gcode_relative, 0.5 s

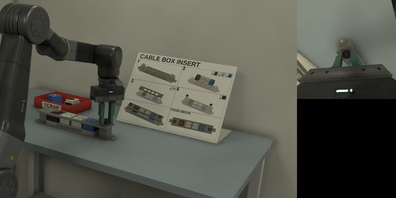R 463 282 916, 0 0 -100, -98 -18 0, 24. Base. Camera 30 -1039 1352, 39 89 -24, 92 -39 8

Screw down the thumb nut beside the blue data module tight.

G91 G1 X0.2 Y0.3 Z-0.3 A-0.3 B-0.1 C-31.1 S39.0
